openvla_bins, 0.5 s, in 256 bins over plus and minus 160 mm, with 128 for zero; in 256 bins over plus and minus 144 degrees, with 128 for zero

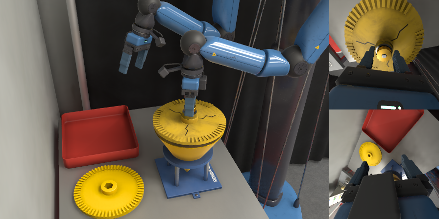R -117 -150 1255, -30 85 43, 45 -27 85, 94. L 82 -7 1152, 0 83 56, 16 -56 82, 51. Base. Camera 941, 0 -83 -56

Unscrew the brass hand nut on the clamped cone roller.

128 128 128 128 128 128 255 128 128 128 128 158 148 139 128 128 128
